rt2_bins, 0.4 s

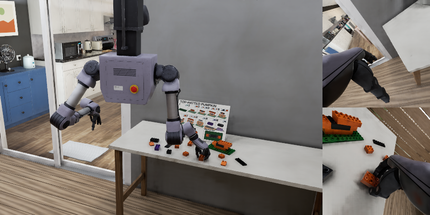R 265 -427 22, 0 0 -100, -15 -99 0, 36, tips 15 21 125, 23 71 126, 5 73 126, -11 40 66, -27 38 59. L 330 350 147, 0 0 -100, -100 0 0, 96, tips 15 12 123, 26 -105 124, 5 -106 125, -16 -106 122, -40 -102 103. Base. Camera -1572 -456 929, 94 16 -30, 18 -98 2

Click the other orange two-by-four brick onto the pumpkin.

0 128 128 127 128 128 128 220 129 133 126 128 124 127 128 125 127 128 128 128 128 128 128 128 128 128 128 128 128 0 128 128 128 128 128 128 128 128 128 128 128 128 128 128 128 128 128 128
